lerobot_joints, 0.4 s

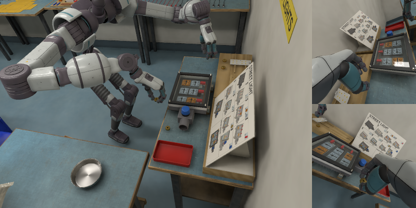R joints 142 72 -116 128 -119 58 -122, 646 -285 961, 0 1 -100, 99 13 0, 14, tips 21 39 154, 34 73 155, 9 74 154. L joints 87 42 -43 107 64 -82 11, 760 141 987, 0 0 -100, -79 62 0, 35, tips 21 -31 153, 34 -86 155, 9 -86 154. Torso joints 395. Base. Camera 1138 -967 1769, -42 57 -71, 87 49 -12
{"right_j1.pos": 142.0, "right_j2.pos": 72.0, "right_j3.pos": -116.3, "right_j4.pos": 128.2, "right_j5.pos": -119.3, "right_j6.pos": 58.3, "right_j7.pos": -121.7, "right_grip.pos": 12, "right_thumb_x.pos": 21.3, "right_thumb_y.pos": 38.7, "right_thumb_z.pos": 153.8, "right_index_x.pos": 34.5, "right_index_y.pos": 73.3, "right_index_z.pos": 154.8, "right_middle_x.pos": 9.1, "right_middle_y.pos": 73.9, "right_middle_z.pos": 154.0, "left_j1.pos": 86.6, "left_j2.pos": 41.8, "left_j3.pos": -42.5, "left_j4.pos": 107.5, "left_j5.pos": 63.6, "left_j6.pos": -81.9, "left_j7.pos": 11.0, "left_grip.pos": 29, "left_thumb_x.pos": 21.5, "left_thumb_y.pos": -30.6, "left_thumb_z.pos": 153.1, "left_index_x.pos": 34.0, "left_index_y.pos": -85.6, "left_index_z.pos": 154.5, "left_middle_x.pos": 8.6, "left_middle_y.pos": -85.5, "left_middle_z.pos": 154.3, "t1.pos": 395.3, "forward.pos": 0.0, "left.pos": 0.0, "turn_left.pos": 0.0}

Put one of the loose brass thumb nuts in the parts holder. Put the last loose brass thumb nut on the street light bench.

{"right_j1.pos": 141.9, "right_j2.pos": 71.9, "right_j3.pos": -116.3, "right_j4.pos": 128.2, "right_j5.pos": -119.3, "right_j6.pos": 58.4, "right_j7.pos": -121.6, "right_grip.pos": 0, "right_thumb_x.pos": 23.6, "right_thumb_y.pos": 61.7, "right_thumb_z.pos": 146.8, "right_index_x.pos": 31.6, "right_index_y.pos": 60.6, "right_index_z.pos": 150.6, "right_middle_x.pos": 8.6, "right_middle_y.pos": 64.7, "right_middle_z.pos": 149.9, "left_j1.pos": 86.6, "left_j2.pos": 41.9, "left_j3.pos": -42.5, "left_j4.pos": 107.4, "left_j5.pos": 63.7, "left_j6.pos": -81.9, "left_j7.pos": 10.9, "left_grip.pos": 29, "left_thumb_x.pos": 21.7, "left_thumb_y.pos": -30.4, "left_thumb_z.pos": 153.1, "left_index_x.pos": 34.0, "left_index_y.pos": -85.4, "left_index_z.pos": 154.5, "left_middle_x.pos": 8.6, "left_middle_y.pos": -86.0, "left_middle_z.pos": 154.3, "t1.pos": 395.3, "forward.pos": 17.2, "left.pos": -65.8, "turn_left.pos": 2.4}
